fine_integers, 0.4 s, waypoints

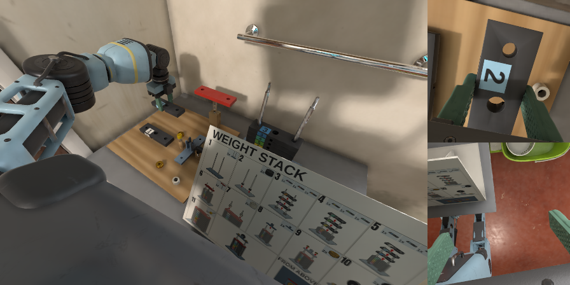R 280 -291 368, -1 0 -100, 0 -100 0, 110. L 622 507 84, 1 8 -100, 99 -13 0, 50. Base. Head 27 48. Camera 174 37 515, 60 30 -74, 45 -89 0
28022,-29127,36801,-31381,0,79,11000,62211,50745,8420,-23210,-20339,-962,4991,0,0,0,4711,8380

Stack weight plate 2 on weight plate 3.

27977,-29205,36779,-31374,-2,74,11000,61484,43649,23481,-23236,-20376,-942,3984,-2,7,-5,4702,8372
